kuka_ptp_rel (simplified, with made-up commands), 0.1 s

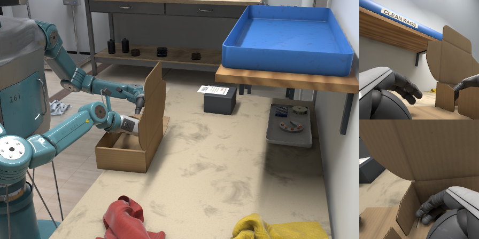R joints 66 20 -77 102 32 -47 109, 501 113 31, -14 80 -59, 98 1 -21, 70, tips 15 4 124, 21 90 125, 5 88 125. L joints 2 39 3 93 135 -51 -50, 470 258 16, 17 -91 -38, -83 7 -55, 71, tips 15 -4 124, 21 -90 126, 4 -90 125. Torso joints 229. Base. Camera 929 -967 621, -23 87 -43, 97 25 -1

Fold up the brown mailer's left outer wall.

R: PTP_REL {A1 -0.02, A2 0.08, A3 0.01, A4 0.07, A5 0.01, A6 0.04, A7 0.00}
R: GRIP(71.2)
L: PTP_REL {A1 2.97, A2 3.43, A3 -3.86, A4 1.41, A5 -1.66, A6 3.22, A7 6.45}
